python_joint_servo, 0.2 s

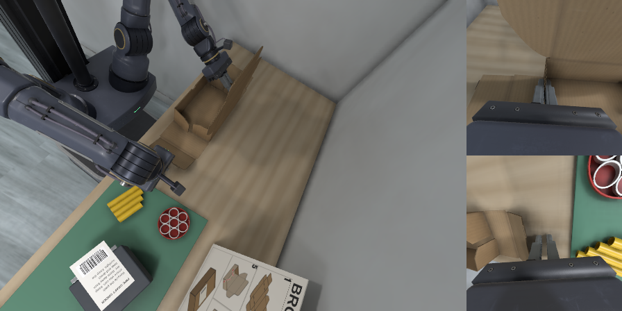R joints -11 29 -4 76 1 78 1, 511 -137 816, -4 32 -95, 11 -94 -33, 9. L joints -12 -3 -7 124 -80 21 68, 485 260 831, 78 8 -62, 10 -100 0, 2. Torso joints 250. Base. Camera 688 -296 1461, -6 47 -88, 80 55 24
right.servo_j([-0.193, 0.505, -0.063, 1.326, 0.017, 1.355, 0.026])
right.gripper.move(0.009)
left.servo_j([-0.205, -0.044, -0.127, 2.172, -1.388, 0.360, 1.195])
left.gripper.move(0.002)
torso.move(0.250)
base.move(0.000, 0.000, 0.000)

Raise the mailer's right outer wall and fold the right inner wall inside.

right.servo_j([-0.192, 0.506, -0.052, 1.335, 0.040, 1.344, 0.029])
right.gripper.move(0.010)
left.servo_j([-0.197, -0.040, -0.128, 2.197, -1.518, 0.354, 1.329])
left.gripper.move(0.000)
torso.move(0.249)
